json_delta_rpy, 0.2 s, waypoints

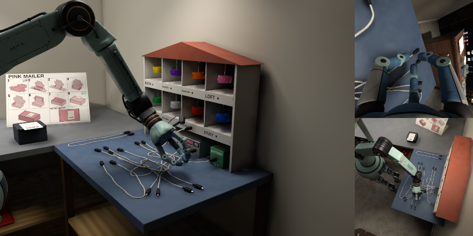R 577 -214 74, 24 -74 -63, -74 -55 37, 21, tips 0 -19 146, 16 9 147, -16 9 146. Base. Camera -17 -975 454, 58 78 -24, 80 -59 1

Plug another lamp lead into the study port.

{"arm": {"position": {"x": -17.0, "y": -29.3, "z": -22.3}, "rotation": {"roll": 0.7, "pitch": 0.8, "yaw": -5.7}, "thumb": {"thumb_x": 0.0, "thumb_y": 0.4, "thumb_z": 0.0}, "index": {"index_x": 0.1, "index_y": 0.0, "index_z": 0.0}, "middle": {"middle_x": 0.5, "middle_y": 0.1, "middle_z": 0.0}}, "base": {"forward": 0.3, "left": 0.0, "turn_left": 0.0}}
